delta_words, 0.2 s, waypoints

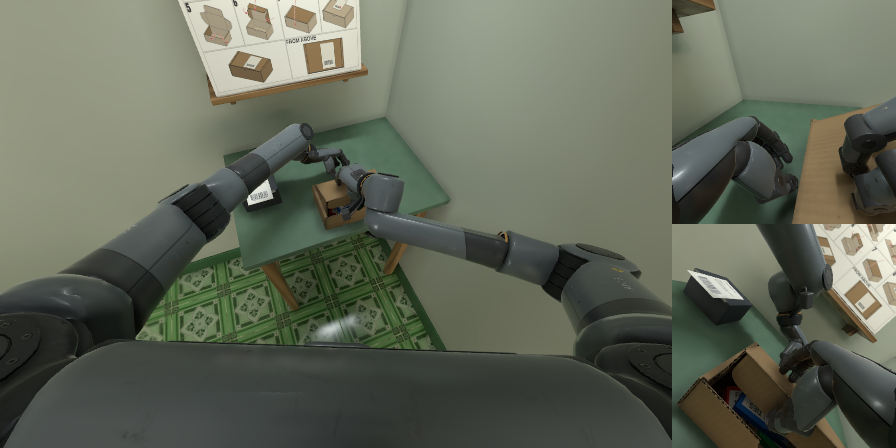R 37 545 450, -1 96 27, -46 -24 85, 53, tips 17 15 124, 27 86 125, 6 83 124, -13 41 63. L 24 598 565, 48 84 -28, -58 6 -81, 17, tips 18 -29 124, 25 -62 125, 6 -62 125, -13 -40 67. Base. Head 2 58. Camera 1445, 0 85 53, 100 0 0

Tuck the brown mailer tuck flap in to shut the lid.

R right 4 down 8 near 8 tipnear 5 tipright 1 close 14t500505500i500496500m500494499r500500500 L away 1 close 2t499498500i500500500m500500500r500500500 B500500500 E499500
